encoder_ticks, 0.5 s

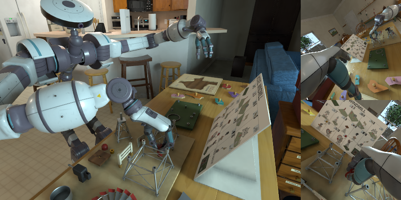R joints 114 48 -75 107 57 -66 44, 821 -126 58, 7 3 -100, 94 32 7, 5, tips 21 43 153, 34 68 155, 9 69 154. L joints 119 87 -63 95 123 -65 -38, 686 528 256, 20 -21 -96, -68 67 -29, 119, tips 21 14 152, 30 -130 154, 6 -130 154. Torso joints 274. Camera 1108 -537 491, -56 71 -44, 79 61 -2
3347,2591,1191,3269,2692,1297,2543,5,21,43,153,34,68,155,9,69,154,3403,3038,1327,3126,3452,1303,1613,119,21,14,152,30,-130,154,6,-130,154,274

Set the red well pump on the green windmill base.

3364,2589,1206,3269,2713,1274,2534,0,22,50,152,33,64,154,8,66,153,3403,3038,1327,3126,3452,1303,1613,119,21,14,152,30,-130,154,6,-130,154,274
